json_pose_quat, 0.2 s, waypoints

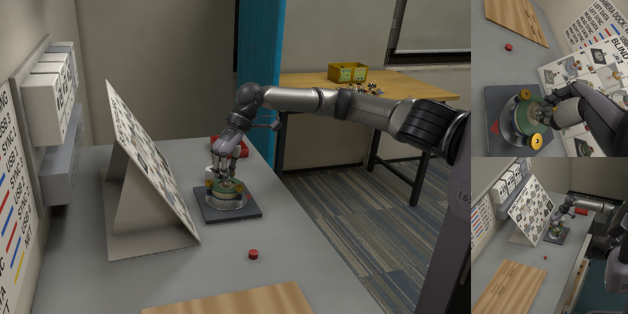R 402 -449 85, 0 0 -100, 96 28 0, 11, tips 11 25 105, 20 48 105, 5 50 105, -8 37 47. Base. Camera 872 263 546, -51 -74 -43, -83 56 4
{"arm": {"position": [0.402, -0.449, 0.085], "rotation": [0.000, 0.599, 0.800, 0.001], "gripper": 0.011, "thumb": [0.011, 0.025, 0.105], "index": [0.020, 0.048, 0.105], "middle": [0.005, 0.050, 0.105], "ring": [-0.008, 0.037, 0.047]}, "base": [0.000, 0.000, 0.000]}

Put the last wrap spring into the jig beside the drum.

{"arm": {"position": [0.402, -0.448, 0.085], "rotation": [0.000, 0.599, 0.801, 0.001], "gripper": 0.015, "thumb": [0.011, 0.023, 0.105], "index": [0.021, 0.050, 0.105], "middle": [0.005, 0.053, 0.105]}}
